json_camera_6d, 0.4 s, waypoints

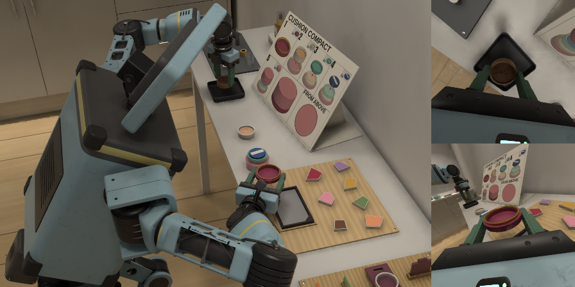R 148 87 1691, 36 -59 72, 93 20 -31, 70. L 32 -229 2142, 6 79 61, 69 42 -59, 55. Base. Camera 1196, -5 -79 -61
{"right": {"position": [0.148, 0.087, 1.691], "rotation": [-0.040, -0.784, -0.619, 0.931, 0.196, -0.308], "gripper": 0.070}, "left": {"position": [0.032, -0.229, 2.142], "rotation": [0.723, -0.456, 0.519, 0.688, 0.416, -0.594], "gripper": 0.055}, "base": [0.000, 0.000, 0.000]}

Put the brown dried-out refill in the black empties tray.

{"right": {"position": [0.147, 0.087, 1.691], "rotation": [-0.041, -0.784, -0.620, 0.933, 0.193, -0.305], "gripper": 0.061}, "left": {"position": [0.033, -0.207, 2.159], "rotation": [0.724, -0.455, 0.519, 0.688, 0.417, -0.594], "gripper": 0.045}, "base": [0.000, -0.001, 0.000]}
